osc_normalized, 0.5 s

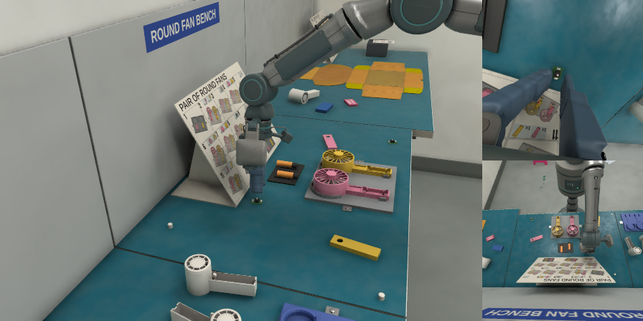R 733 173 46, -5 19 -98, -31 93 20, 20. Base. Camera 323 978 594, 43 -77 -46, -88 -47 -3

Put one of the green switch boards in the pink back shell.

[-0.015, 0.033, -0.094, 0.000, 0.000, 0.000, 0.56, 0.000, 0.000, 0.000]
